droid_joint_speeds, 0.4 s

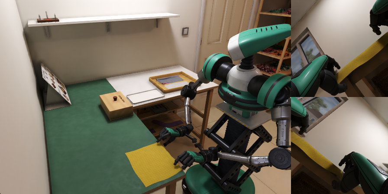R joints 19 38 -63 101 -79 -58 111, 510 -109 -6, 86 0 -51, 51 7 86, 32, tips 15 14 124, 15 79 125, 7 44 74, -10 40 66, -21 39 60. L joints 36 38 -83 98 -70 -71 111, 517 88 -7, 86 2 -50, -50 8 -86, 32, tips 15 -14 125, 15 -79 125, 6 -43 74, -10 -40 66, -21 -39 59. Torso joints 245. Base. Camera 1017 700 815, -40 -79 -47, -89 45 0

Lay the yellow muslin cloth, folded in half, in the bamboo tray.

[0.00, 0.02, 0.02, 0.06, 0.04, 0.01, -0.05, 0.67, 0.000, 0.000, 0.000, 0.000, 0.000, 0.000, 0.000, 0.000, 0.000, 0.000, 0.000, 0.000, 0.000, 0.000, 0.000, 0.00, 0.04, 0.02, 0.08, 0.03, 0.00, -0.05, 0.67, 0.000, 0.000, 0.000, 0.000, 0.000, 0.000, 0.000, 0.000, 0.000, 0.000, 0.000, 0.000, 0.000, 0.000, 0.000, 0.000, 0.000, 0.000, 0.000]
